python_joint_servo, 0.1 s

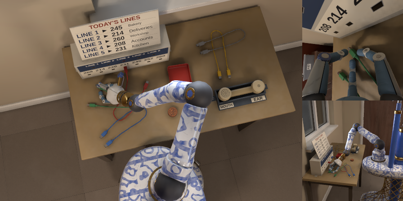R joints 36 63 50 126 -7 -27 123, 548 190 20, 56 56 -60, -42 -43 -80, 26, tips 0 -21 146, 19 10 147, -18 10 147. Torso joints 515. Base. Camera 72 58 1510, 24 -5 -97, -22 -97 -1
arm.servo_j([0.629, 1.092, 0.864, 2.201, -0.130, -0.466, 2.146])
arm.gripper.move(0.026)
arm.move_thumb(0.000, -0.021, 0.146)
arm.move_index(0.019, 0.010, 0.147)
arm.move_middle(-0.018, 0.010, 0.147)
torso.move(0.515)
base.move(0.000, 0.000, 0.000)

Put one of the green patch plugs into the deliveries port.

arm.servo_j([0.616, 1.090, 0.865, 2.188, -0.120, -0.461, 2.147])
arm.gripper.move(0.024)
arm.move_thumb(0.000, -0.019, 0.146)
arm.move_index(0.016, 0.009, 0.147)
arm.move_middle(-0.015, 0.010, 0.147)
